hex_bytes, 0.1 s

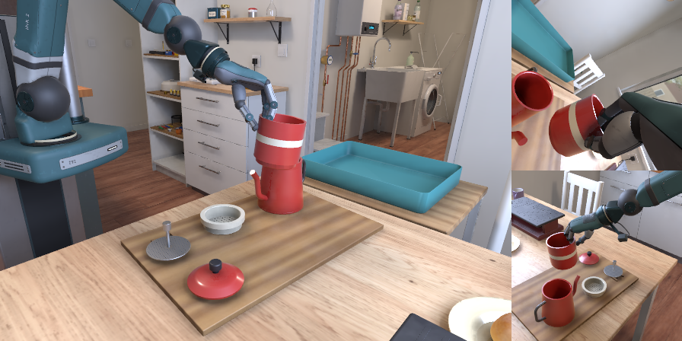R 9 162 714, 23 91 -35, 97 -22 8, 0, tips 15 39 124, 22 53 125, 5 56 126. Camera 1162, 1 35 94, 100 -2 0

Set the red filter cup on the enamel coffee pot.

8ED8507A17E481A78EFFF800800800800800800800800800
